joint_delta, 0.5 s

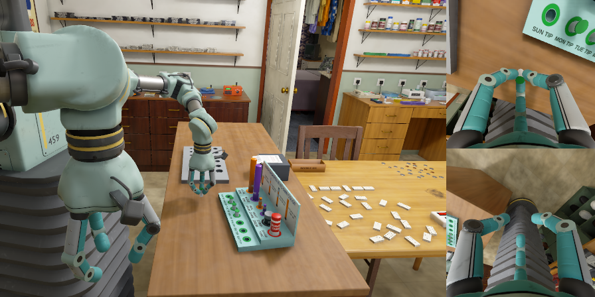R joints 134 62 -123 120 -103 104 1, 391 -321 303, 1 0 -100, -95 -32 -1, 43, tips 0 -29 147, 26 15 147, -25 15 146. L joints 73 64 -98 124 -136 90 17, 369 309 48, 0 0 -100, 95 -32 0, 9, tips 0 12 146, 11 -6 146, -11 -6 146. Torso joints 477. Base. Camera 579 -617 592, -14 92 -37, 98 17 4

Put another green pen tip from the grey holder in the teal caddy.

R500500500500500500500501t500500500i500500500m500500500 L596364495389575550324491t500495497i492504496m508504496 B500500500
